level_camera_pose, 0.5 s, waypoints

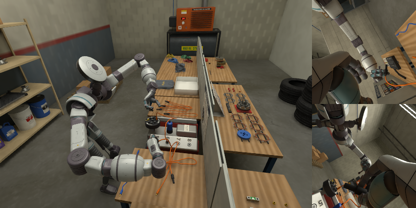R -30 824 840, 23 56 80, -39 -69 60, 12, tips 21 42 153, 35 76 155, 10 74 154. L -35 715 1132, 56 16 -82, 83 0 56, 50, tips 21 -23 153, 33 -93 155, 9 -93 154. Base. Camera 1148, -2 52 85, 100 4 0
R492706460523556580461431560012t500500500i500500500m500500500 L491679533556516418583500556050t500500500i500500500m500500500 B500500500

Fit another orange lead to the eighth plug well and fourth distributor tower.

R492686460542528586471414542000t504535485i496483494m498484492 Lt500499500i500501500
